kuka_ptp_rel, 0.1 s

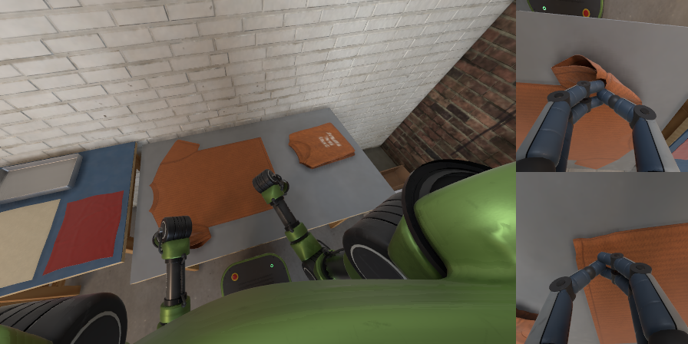R joints -17 -7 112 -42 -109 -85, 409 -195 56, 5 0 -100, 0 100 0, 0, tips 0 -3 144, 12 2 146, -12 2 146. L joints -8 -25 133 -42 -104 -91, 314 261 93, 11 0 -99, 0 100 0, 0, tips 0 2 141, 12 -6 144, -12 -3 143. Torso joints 664. Base. Head -15 58. Camera 98 -17 855, 51 -14 -85, -26 -97 0

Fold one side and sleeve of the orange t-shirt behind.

R: SET_thumb({thumb_x 0.0, thumb_y -6.8, thumb_z 2.3})
R: SET_index({index_x 0.0, index_y 6.4, index_z 1.9})
R: SET_middle({middle_x 0.0, middle_y 6.3, middle_z 1.9})
